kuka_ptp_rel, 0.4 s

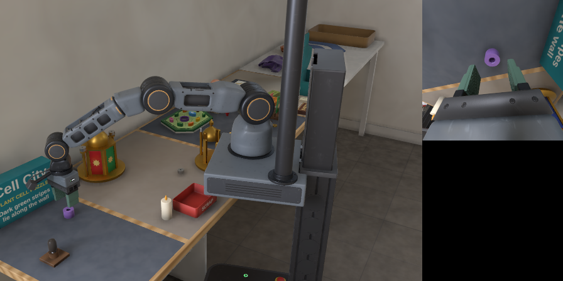R joints -26 74 47 0 60 -41, 616 270 869, 0 0 -100, 92 -40 0, 55. Torso joints 577. Base. Camera -102 1370 1693, 19 -87 -45, -98 -22 0

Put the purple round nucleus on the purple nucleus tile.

PTP_REL {A1 -0.02, A2 4.98, A3 -3.57, A4 0.00, A5 -1.42, A6 0.01}
